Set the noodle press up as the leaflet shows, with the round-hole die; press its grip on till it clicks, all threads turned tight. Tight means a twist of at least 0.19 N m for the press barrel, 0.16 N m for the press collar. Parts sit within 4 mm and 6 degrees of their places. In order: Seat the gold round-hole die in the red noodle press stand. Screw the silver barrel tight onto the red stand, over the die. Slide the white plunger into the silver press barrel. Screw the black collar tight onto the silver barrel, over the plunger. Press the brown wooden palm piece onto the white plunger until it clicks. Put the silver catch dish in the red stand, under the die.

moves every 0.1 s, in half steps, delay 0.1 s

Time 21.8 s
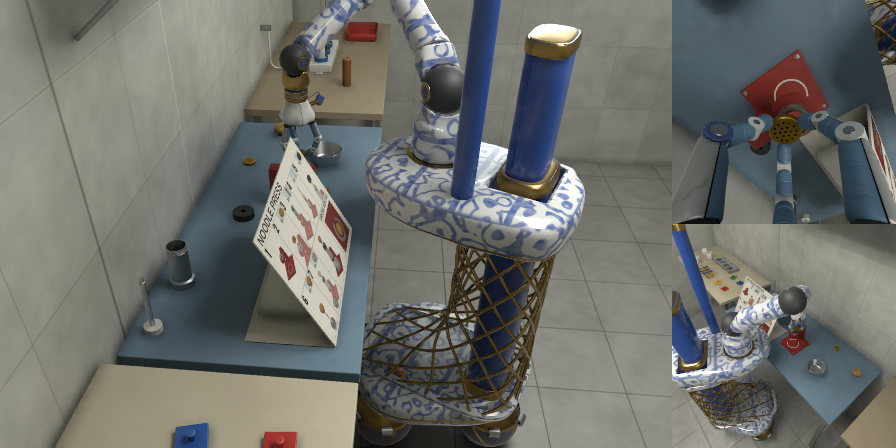C535 R478692608500600500536500407034t500477646i522513646m478513646e537589647

hold
R503500495
R505502490
R507502488
R507502490
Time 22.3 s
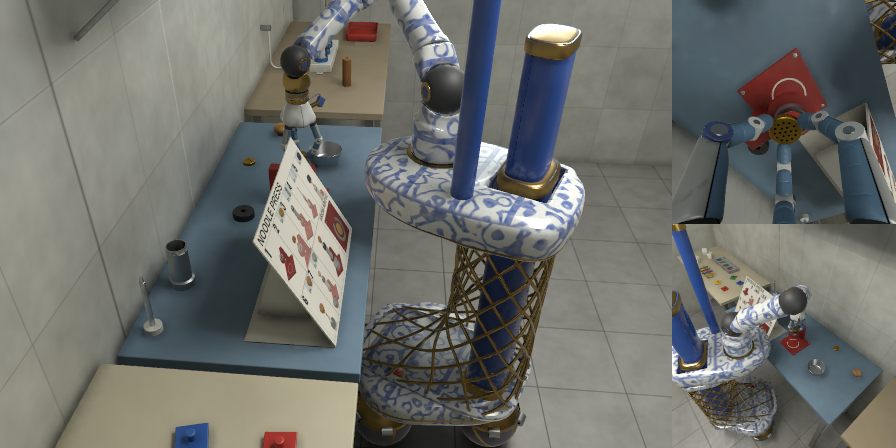C535 R479692607500600500536500407034t500477646i522513646m478513646e536589647

R506500492
hold
R500498500
Rt500508497i489494496
hold
hold
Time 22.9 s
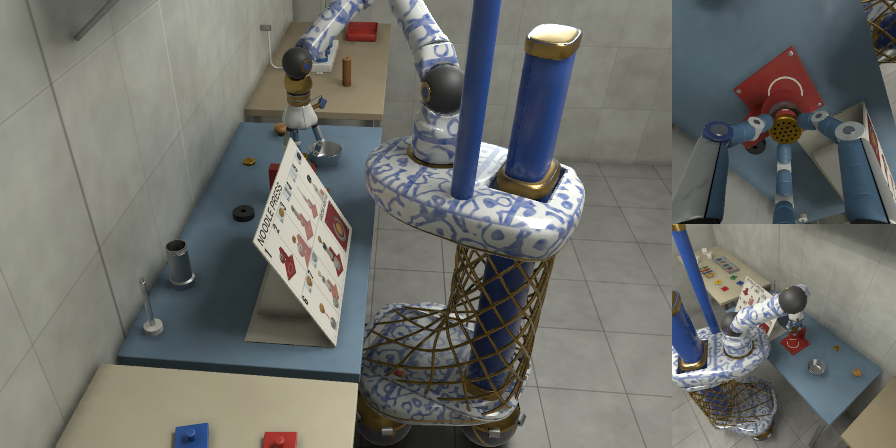C535 R480692605500600500536500407034t500477646i522513646m477513646e536588647

R501508502
R502514501
R502514499
R500510500
R500506500
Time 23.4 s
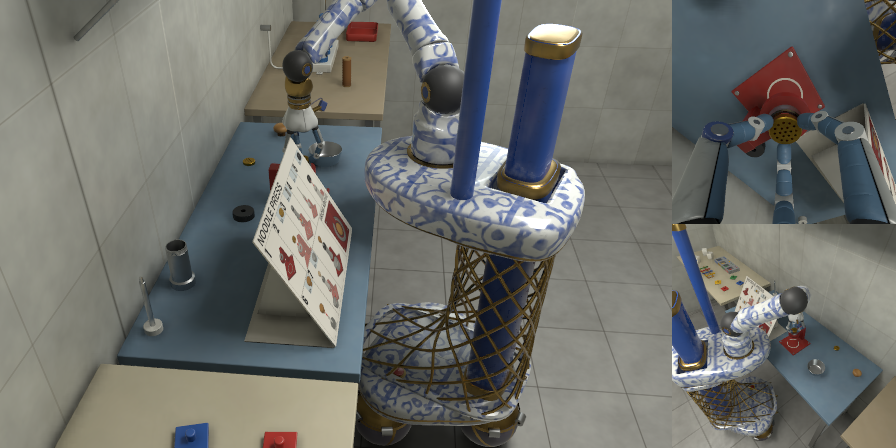C535 R480695606500600500536500407034t500477646i522513646m477513646e535589647

hold
hold
Rt500504499i495497498m505497498
Rt500501500i500500501m501500500
R500502500500498500500t500499500i501501500m499501500
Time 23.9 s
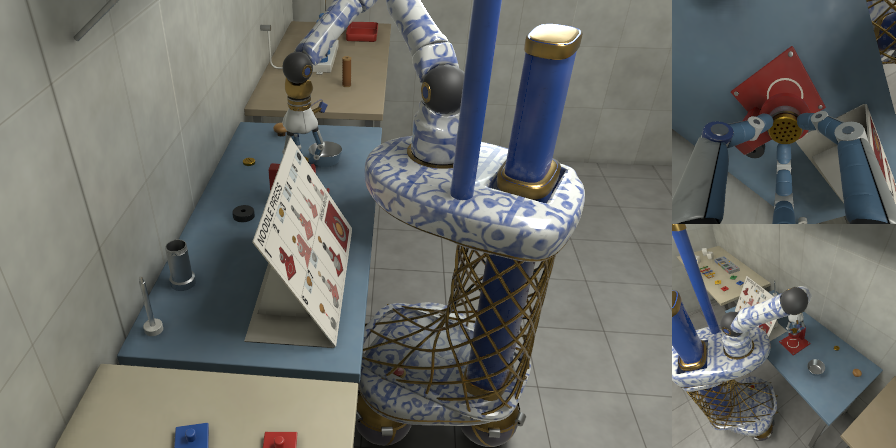C535 R480696606500600500536500407034t500477646i522513646m477513646e535590647

Rt500499499i502501500m499501500
Rt500498500i503502500m498501500
Rt500497500i504502500m497502500
R500500500t500493500i507503501m496502500
Rt500494500m498501500
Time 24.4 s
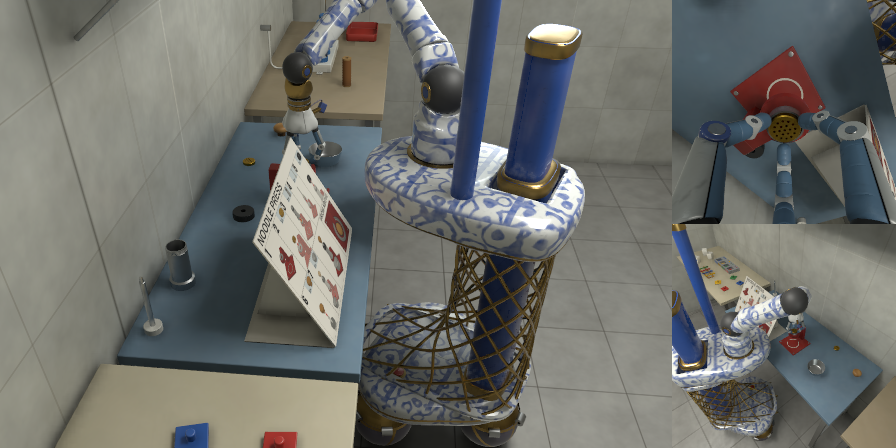C535 R480696606500600500537499407040t500474646i524515646m474515646e535590647

R500496500i503501501
R500482500
R500464500t500497500i502501500m497502500
R500442500t500491500i506504500m493504500
R502430499
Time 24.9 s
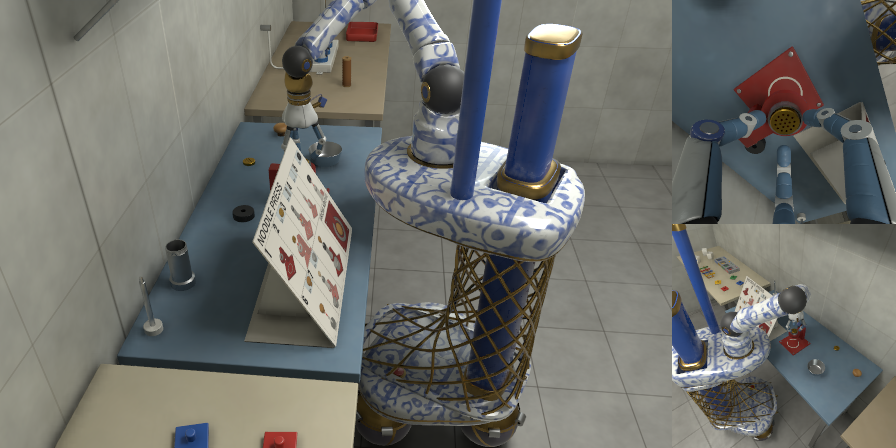C535 R480690606500600500537500407050t500467646i529517647m471516646e537588647

R501450498
R500482500i502501500
hold
R500500500
hold
R501494502
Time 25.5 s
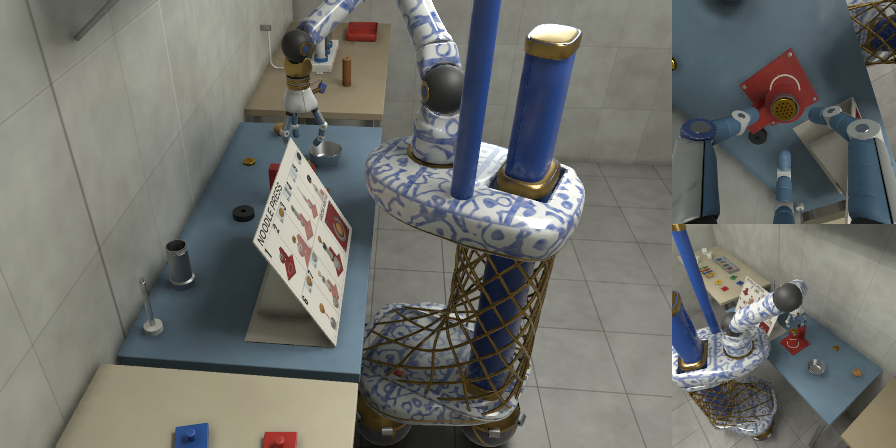C535 R480682606500600500537500407063t500460646i534520647m466520646e541584645

R501478510501502502500e518482489
R502456520501502504500e537464479
R506436527502502506500e554450470
R510418533502502506500e568440455
R515406529502502508500e575432434
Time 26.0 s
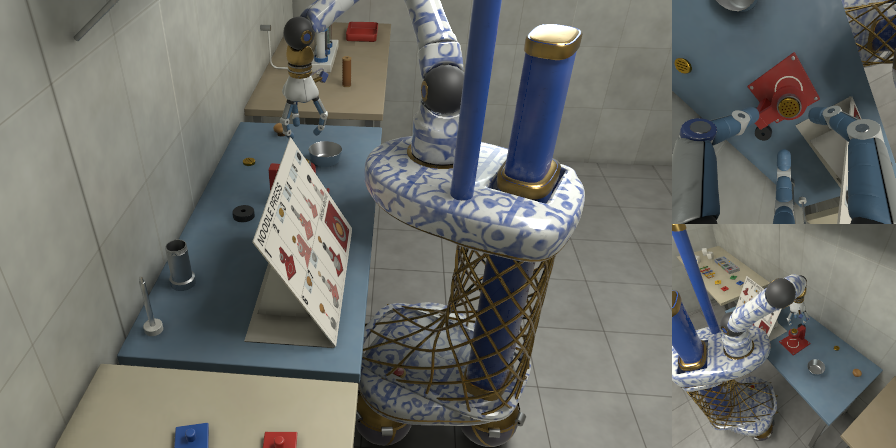C535 R480673610497600501535502406063t500460646i534520647m466520646e549577641

R516404520502500508500e572430412
R517408508504498505500e560432391
R513422494505496503500e539440376
R505442482504494499500e513452367
R497466474503492495500e486466369
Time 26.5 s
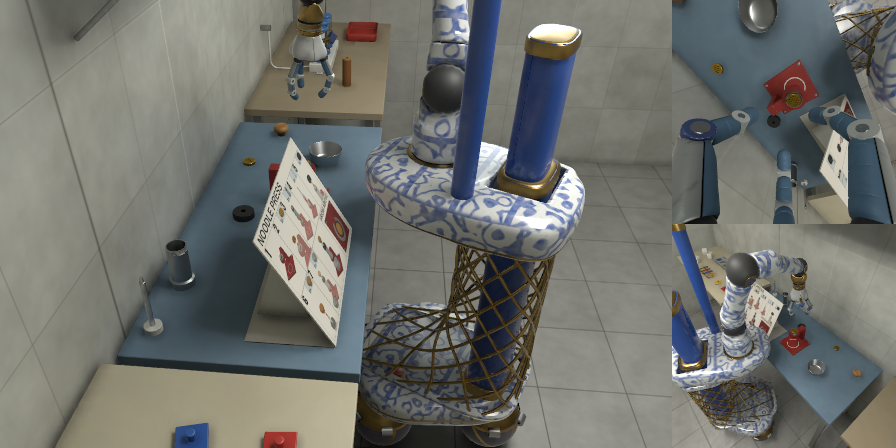C535 R484649614491599504535507407063t500460646i534520647m466520646e566559616

R487490470500490494500e465480379
R481512472498490492500e448490392
R479528477495492491500e437502414
R478534483493494492500e438508437
R482534489494496493500e446510458
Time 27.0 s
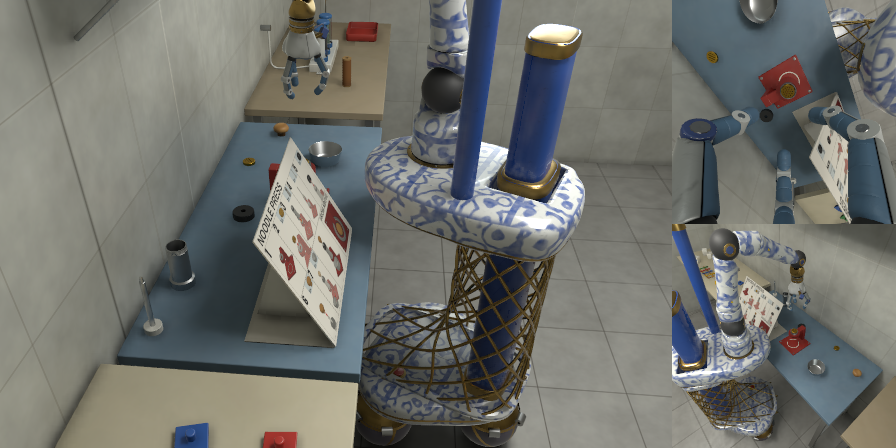C535 R481647607496600504543505410063t500460646i534520647m466520646e556554586

R488526493494496495500
R493516498
R498506499
hold
hold
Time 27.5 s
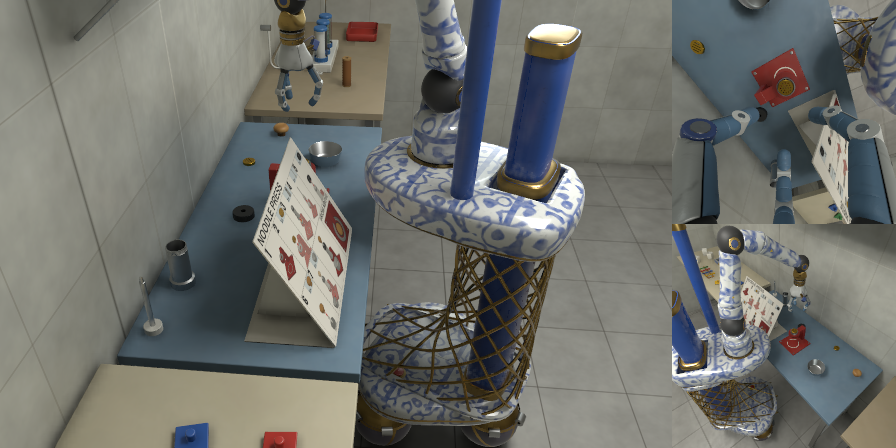C535 R478653606500600500545500411063t500460646i534520647m466520646e546556578

R501500502
hold
B499503500
B496508500
B493514500
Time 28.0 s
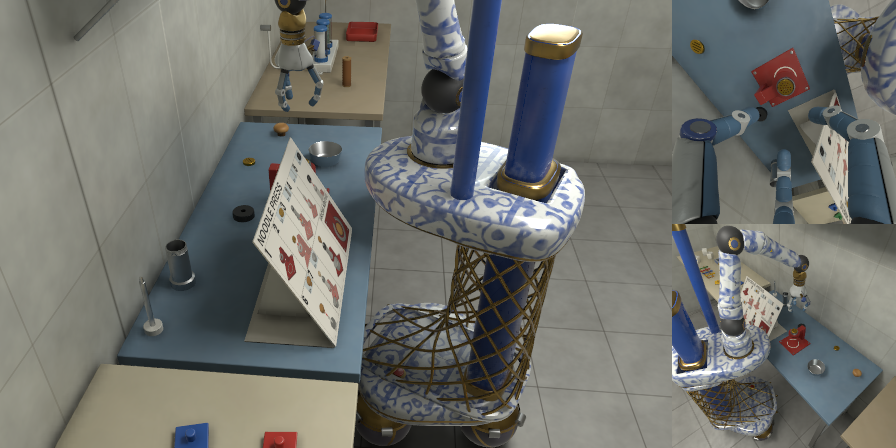C535 R478653605500600500545500411063t500460646i534520647m466520646e546556578

B491520500
B489525500
R499500498 B487528500
B485532500
B484535500
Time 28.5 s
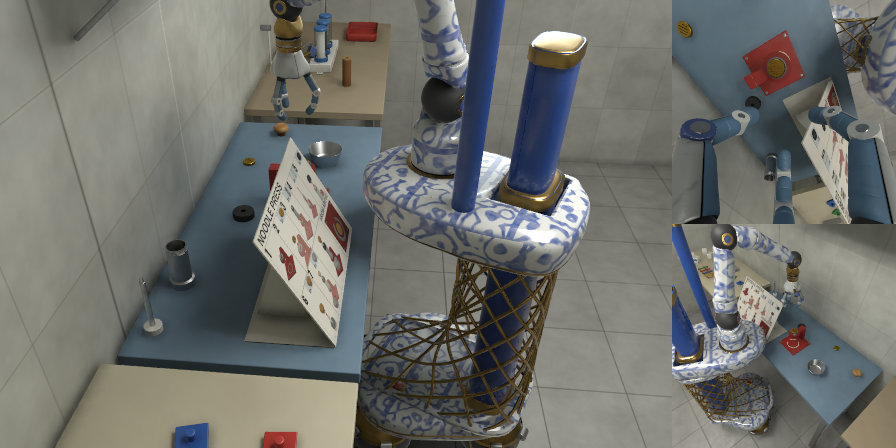C535 R476653591500600500545500411063t500460646i534520647m466520646e545556566

B483538499
B483538499
B482538500
B482539500
B483537500
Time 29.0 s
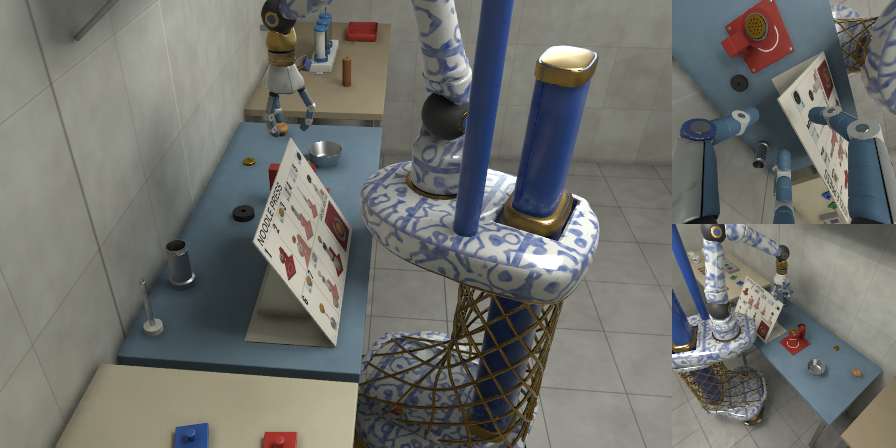C535 R474653569500600500545500411063t500460646i534520647m466520646e542556544

B485534500
B486530500
B487527500
B490522500
B492518500
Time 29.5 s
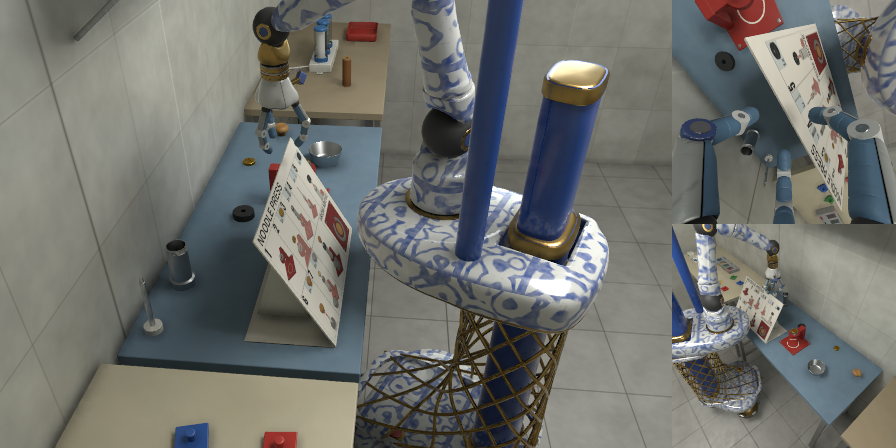C535 R472653550500600500545500411063t500460646i534520647m466520646e540556525

B495512500
B497506500
hold
hold
hold
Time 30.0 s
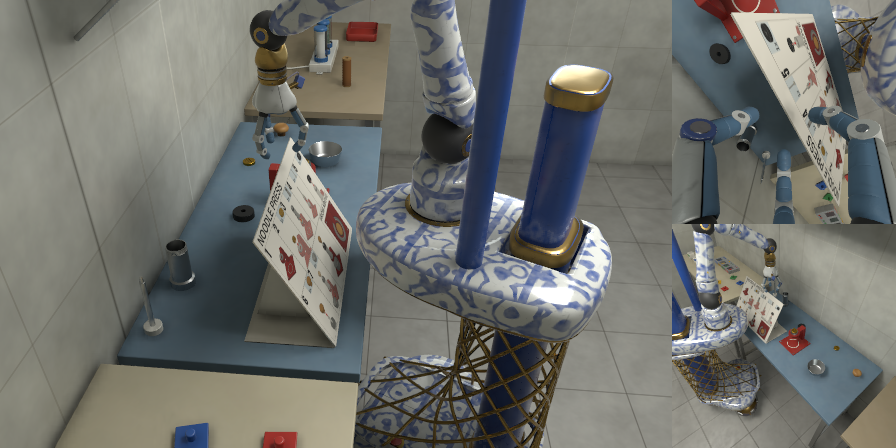C535 R471653546500600500545500411063t500460646i534520647m466520646e539556518

hold
R488502495
R471506492500498500500
R443514483
R422520475500496500500
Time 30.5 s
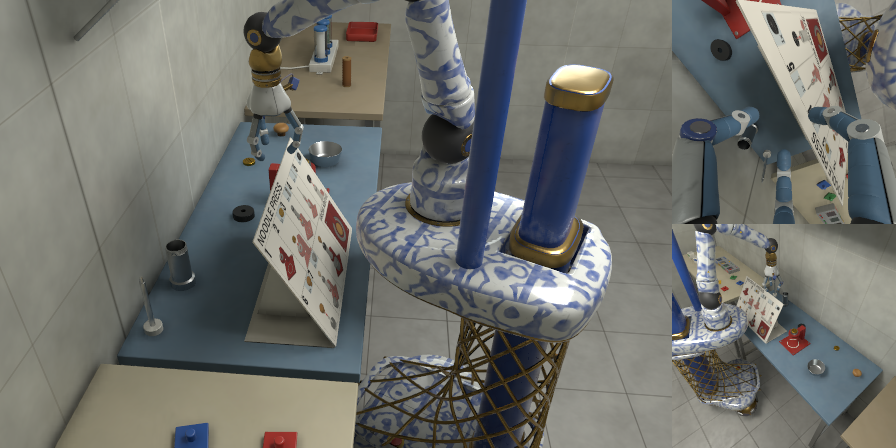C535 R467654544500600500546500411063t500460646i534520647m466520646e536557516

R411534468
R410550462498496501500
R415566458499496502500e417558466
R421574459499496502500e424560468
R425576457499496502500e429564477
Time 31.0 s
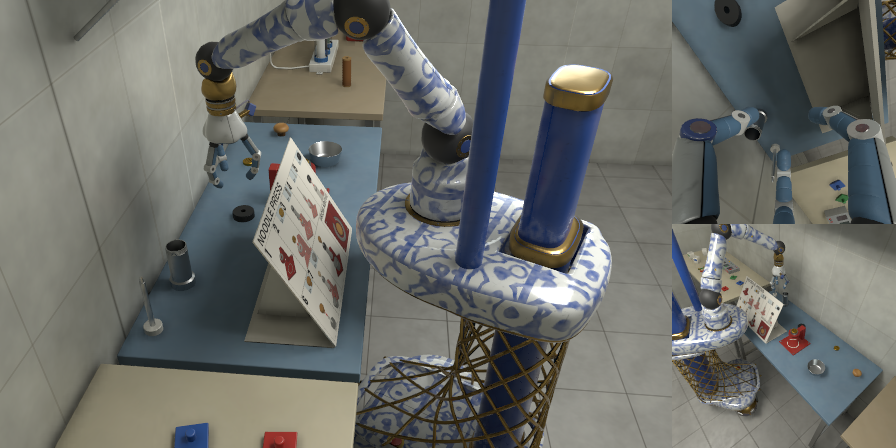C535 R443667535501600500549500413063t500460646i534520647m466520646e513570507

R424578460e432568482
R422576461501496502500
R422574461
R425566466499498502500
R431558472499498504500
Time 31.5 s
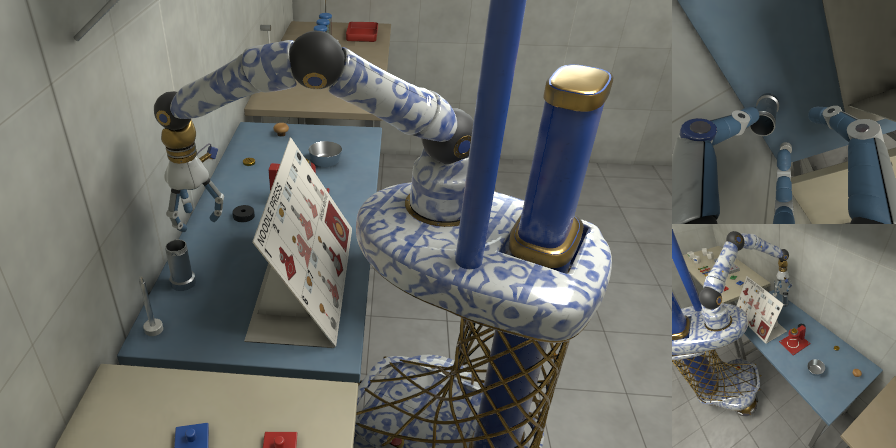C535 R423687525502600500551499414063t500460646i534520647m466520646e494590502

R453544483499498504500
R474530489
R489514497
hold
hold
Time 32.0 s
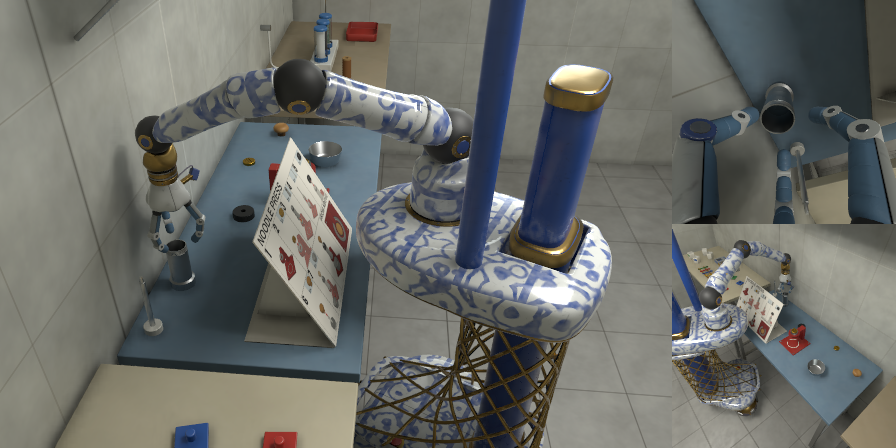C535 R413696522500600500552500415063t500460646i534520647m466520646e486602503

hold
hold
R492506509
R486516515
R489528512
R497538505e489526497
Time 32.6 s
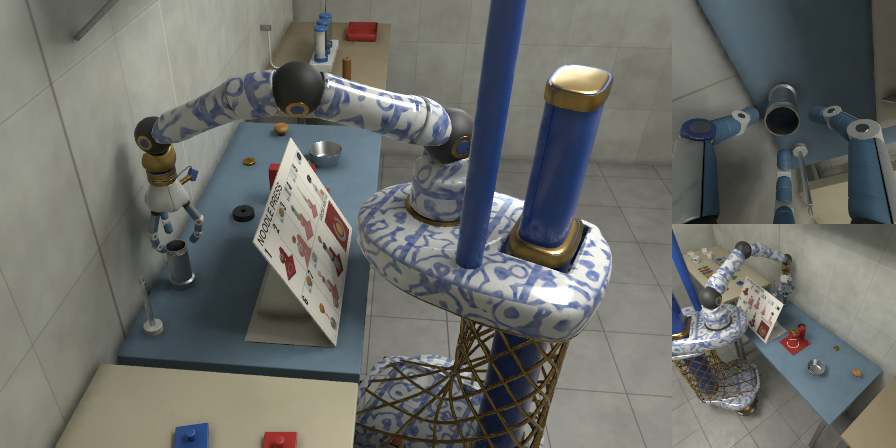C535 R412698523500600500552500415063t500460646i534520647m466520646e485604505

R502542499
R500540500t500502500i498498500m502499500
R501530502t500504500i496497500m504498500
R500518500t500504500
Rt500504500i495498500m504498500
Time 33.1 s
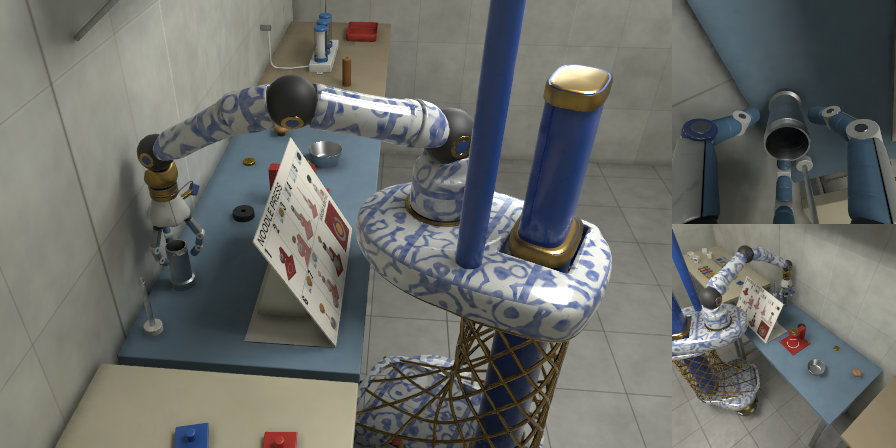C535 R411708524500600500552500415060t500462646i533519647m467519646e483610505

R500502500t500504500i495498500m504498500
Rt500504500i496498500
Rt500504500i496497500m503498500
Rt500504501i500499500m503498501
Rt500504501i501500500m503498501
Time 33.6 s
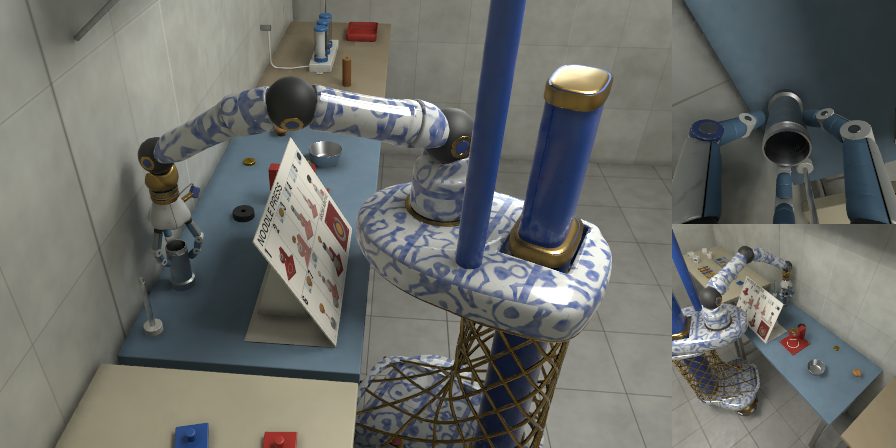C535 R411709524500600500552500415048t500468646i528516647m472516646e482611505

Rt500505500m499501500
Rt500506500
Rt500503500
Rt500507497i489494496m511493496
R502498499t500514494i480489492m521488492
